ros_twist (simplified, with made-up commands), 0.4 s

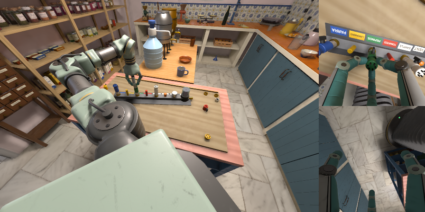R 396 -381 268, 0 0 -100, 0 100 0, 142, tips 0 -82 147, 71 41 147, -71 41 147. L 201 657 140, 0 0 -100, 98 20 0, 25, tips 0 20 146, 18 -10 146, -18 -11 146. Base. Head 61 48. Camera 61 70 570, 32 59 -74, 87 -48 0

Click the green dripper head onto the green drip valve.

right_twist: {linear: {x: 0.000, y: -0.001, z: 0.000}, angular: {x: 0.00, y: 0.00, z: 0.00}}
right_gripper: {position: 0.142}
right_thumb: {thumb_x: 0.000, thumb_y: 0.000, thumb_z: 0.000}
right_index: {index_x: 0.000, index_y: 0.000, index_z: 0.000}
right_middle: {middle_x: 0.000, middle_y: 0.000, middle_z: 0.000}
left_twist: {linear: {x: -0.001, y: 0.000, z: -0.014}, angular: {x: 0.00, y: 0.00, z: 0.00}}
left_gripper: {position: 0.008}
left_thumb: {thumb_x: 0.000, thumb_y: -0.046, thumb_z: -0.028}
left_index: {index_x: -0.056, index_y: 0.029, index_z: -0.044}
left_middle: {middle_x: 0.054, middle_y: 0.031, middle_z: -0.044}
cmd_vel: {linear: {x: 0.000, y: 0.000}, angular: {z: 0.000}}
head: {pan: 0.00, tilt: 0.00}
